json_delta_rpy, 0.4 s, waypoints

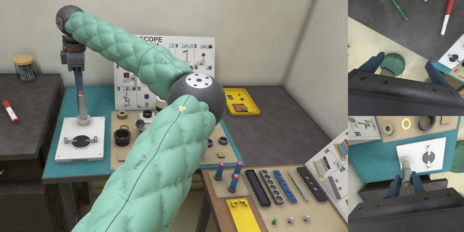R 924 -55 181, 0 0 -100, -95 -30 0, 30. L 671 239 255, 0 0 -100, 50 -87 0, 110. Camera 117 -381 680, 81 0 -59, 7 -99 10

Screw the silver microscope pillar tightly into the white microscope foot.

{"right": {"position": {"x": 0.2, "y": 2.0, "z": -0.4}, "rotation": {"roll": 0.1, "pitch": -0.1, "yaw": 49.8}}, "left": {"position": {"x": 0.6, "y": 0.0, "z": -0.5}}}
